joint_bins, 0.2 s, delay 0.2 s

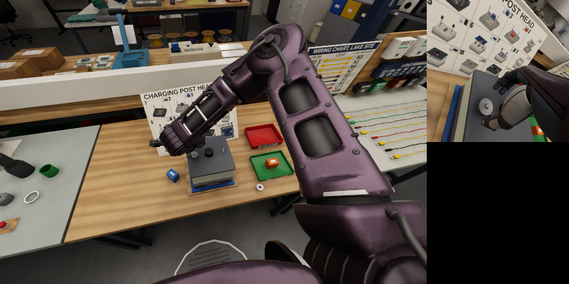R joints 109 9 -129 114 64 -75 139, 466 -16 184, 0 0 -100, 89 -46 0, 47, tips 13 10 105, 20 69 106, 5 70 106, -8 34 55, -18 33 50. Torso joints 735. Base. Head -13 52. Camera 125 -18 649, 61 -14 -78, -22 -98 0

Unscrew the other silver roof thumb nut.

122 127 126 126 122 128 131 126 128 132 128 127 124 128 128 124 128 128 128 128 128 128 128 128 128 128 128 128 128
